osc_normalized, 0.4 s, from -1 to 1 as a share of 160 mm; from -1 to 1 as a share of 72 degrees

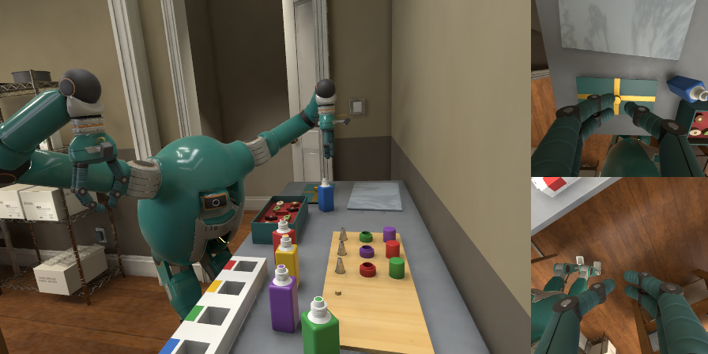R 334 -408 196, 0 0 -100, 11 -99 0, 12, tips 0 -15 145, 12 14 146, -12 14 147. L 340 377 162, 1 0 -100, 50 -87 1, 12, tips 0 15 145, 12 -14 147, -12 -15 147. Base. Camera 1044 -592 378, -72 66 -23, 69 72 -9

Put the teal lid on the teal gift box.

[0.000, 0.000, 0.000, 0.000, 0.000, 0.000, 0.82, 0.000, 0.000, 0.000, 0.000, 0.000, 0.000, 0.000, 0.000, 0.000, 0.001, -0.001, -0.003, 0.000, 0.000, 0.000, 0.80, 0.000, 0.000, 0.000, 0.000, 0.000, 0.000, 0.000, 0.000, 0.000, -0.272, -0.159, 0.007]
